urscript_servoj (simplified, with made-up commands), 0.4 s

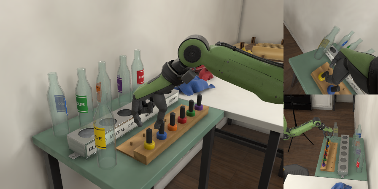R joints 0 -1 110 -73 -2, 479 -146 921, 0 0 -100, 100 2 0, 18, tips 15 23 124, 15 69 126, 7 43 66, -10 42 60. Torso joints 844. Base. Camera 330 396 1237, 27 -88 -38, -96 -29 -1
servoj([-0.0045, -0.0203, 1.9248, -1.2738, -0.0311])
rq_move(208)
set_thumb([0.015, 0.023, 0.124])
set_index([0.015, 0.069, 0.126])
set_middle([0.007, 0.043, 0.066])
set_ring([-0.010, 0.042, 0.060])
set_torso([0.844])
set_base([0.000, 0.000, 0.0000])

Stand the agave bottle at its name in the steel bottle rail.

servoj([0.0012, -0.0207, 1.9409, -1.2970, -0.0312])
rq_move(203)
set_thumb([0.015, 0.022, 0.124])
set_index([0.015, 0.071, 0.126])
set_middle([0.006, 0.044, 0.073])
set_ring([-0.010, 0.041, 0.065])
set_base([0.000, 0.000, 0.0001])
